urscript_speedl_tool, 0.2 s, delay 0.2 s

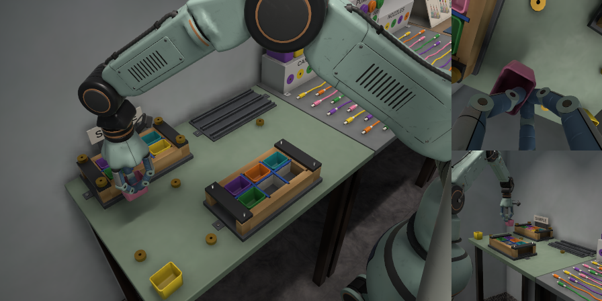R -231 595 555, -1 100 0, 61 1 -79, 0, tips 0 -10 147, 5 4 146, -6 4 146. Base. Camera 1496, -3 67 74, 100 5 0

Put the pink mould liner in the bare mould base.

speedl(in_tool([0.221, 0.136, -0.009, -0.02, 0.03, -0.05]), a=5)
rq_move(255)
set_thumb([0.000, 0.000, 0.000])
set_index([0.000, 0.000, 0.000])
set_middle([0.000, 0.000, 0.000])
set_base([0.000, 0.000, 0.00])
